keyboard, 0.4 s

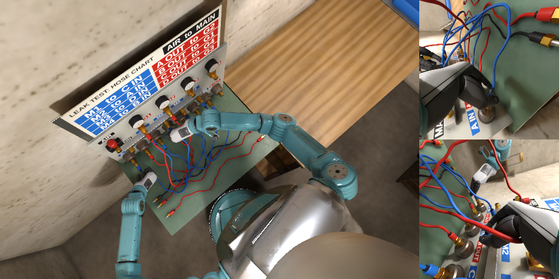R -152 1067 303, -41 84 35, -80 -15 -58, 11, tips 15 29 124, 15 65 126, 6 44 74. L -299 1173 144, -51 73 46, -76 -14 -63, 12, tips 15 -28 124, 15 -66 125, 7 -44 74. Base. Camera 2104, 0 97 25, 100 0 0

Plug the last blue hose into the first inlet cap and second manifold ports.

L> a2 r3 w6 x6 thumb 0 -4 0 index 0 5 0
